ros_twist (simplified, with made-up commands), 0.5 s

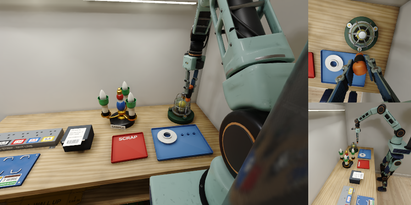R 604 -115 239, 1 0 -100, 40 -92 0, 31. Base. Camera -87 187 580, 85 -13 -51, -14 -99 2

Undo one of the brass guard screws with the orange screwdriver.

twist: {linear: {x: -0.003, y: 0.000, z: 0.000}, angular: {x: 0.01, y: 0.01, z: -2.24}}
gripper: {position: 0.000}
cmd_vel: {linear: {x: 0.000, y: 0.000}, angular: {z: 0.000}}
